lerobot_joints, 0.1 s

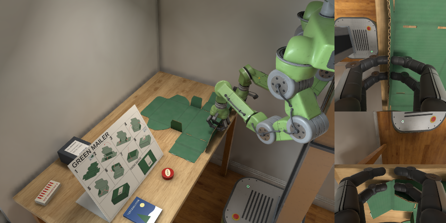R joints -5 -45 46 105 129 128 49, 324 -201 35, 9 -9 -99, 2 100 -8, 14, tips 19 -15 130, 18 15 130, -18 15 130, -18 -14 131. L joints -29 -43 77 67 136 126 -16, 359 42 50, 1 0 -100, 100 -2 1, 0, tips 18 7 129, 18 -7 130, -18 -7 130, -18 8 130. Torso joints 712. Base. Camera 47 1112 1042, 39 -67 -63, -87 -49 -1
{"right_j1.pos": -4.5, "right_j2.pos": -44.9, "right_j3.pos": 46.1, "right_j4.pos": 105.3, "right_j5.pos": 129.1, "right_j6.pos": 127.7, "right_j7.pos": 48.8, "right_grip.pos": 11, "right_thumb_x.pos": 18.5, "right_thumb_y.pos": -15.3, "right_thumb_z.pos": 130.3, "right_index_x.pos": 18.4, "right_index_y.pos": 14.9, "right_index_z.pos": 130.4, "right_middle_x.pos": -18.4, "right_middle_y.pos": 14.8, "right_middle_z.pos": 130.5, "right_ring_x.pos": -18.4, "right_ring_y.pos": -14.5, "right_ring_z.pos": 130.6, "left_j1.pos": -29.3, "left_j2.pos": -42.7, "left_j3.pos": 77.1, "left_j4.pos": 66.9, "left_j5.pos": 135.6, "left_j6.pos": 125.5, "left_j7.pos": -16.2, "left_grip.pos": 0, "left_thumb_x.pos": 18.2, "left_thumb_y.pos": 7.2, "left_thumb_z.pos": 129.2, "left_index_x.pos": 18.4, "left_index_y.pos": -6.9, "left_index_z.pos": 129.8, "left_middle_x.pos": -18.4, "left_middle_y.pos": -7.1, "left_middle_z.pos": 129.5, "left_ring_x.pos": -18.4, "left_ring_y.pos": 7.7, "left_ring_z.pos": 129.6, "t1.pos": 712.2, "forward.pos": 0.0, "left.pos": 0.0, "turn_left.pos": 0.0}

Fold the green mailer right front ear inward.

{"right_j1.pos": 1.9, "right_j2.pos": -39.0, "right_j3.pos": 50.0, "right_j4.pos": 96.4, "right_j5.pos": 130.1, "right_j6.pos": 134.7, "right_j7.pos": 39.7, "right_grip.pos": 11, "right_thumb_x.pos": 18.5, "right_thumb_y.pos": -15.3, "right_thumb_z.pos": 130.4, "right_index_x.pos": 18.4, "right_index_y.pos": 15.2, "right_index_z.pos": 130.3, "right_middle_x.pos": -18.4, "right_middle_y.pos": 14.9, "right_middle_z.pos": 130.3, "right_ring_x.pos": -18.4, "right_ring_y.pos": -15.1, "right_ring_z.pos": 130.6, "left_j1.pos": -29.4, "left_j2.pos": -42.2, "left_j3.pos": 76.3, "left_j4.pos": 66.3, "left_j5.pos": 136.0, "left_j6.pos": 125.1, "left_j7.pos": -15.9, "left_grip.pos": 0, "left_thumb_x.pos": 18.3, "left_thumb_y.pos": -5.4, "left_thumb_z.pos": 120.0, "left_index_x.pos": 18.4, "left_index_y.pos": 15.5, "left_index_z.pos": 113.5, "left_middle_x.pos": -18.4, "left_middle_y.pos": 14.4, "left_middle_z.pos": 114.2, "left_ring_x.pos": -18.4, "left_ring_y.pos": -15.1, "left_ring_z.pos": 114.2, "t1.pos": 711.7, "forward.pos": 0.0, "left.pos": 0.1, "turn_left.pos": 0.0}
